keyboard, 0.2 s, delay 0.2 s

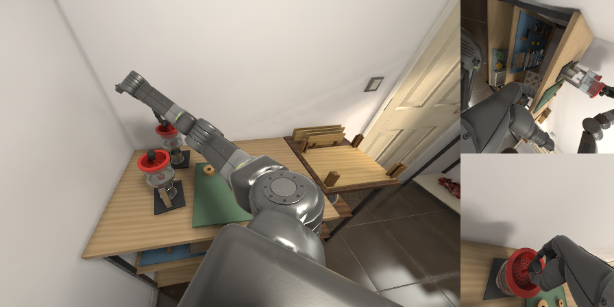R -306 357 655, 0 100 2, 29 -2 96, 12, tips 12 27 124, 16 65 126, 6 45 63, -10 43 56, -21 41 51. L -259 531 -5, 45 -42 79, 8 -86 -50, 96, tips 15 12 123, 21 -106 124, 4 -106 125, -13 -107 122, -28 -104 102. Base. Head -63 41. Camera 1481, 0 65 76, 100 0 0

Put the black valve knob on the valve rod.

R> a1 r7 q4 thumb -4 -15 4 index -2 16 5 L> a1
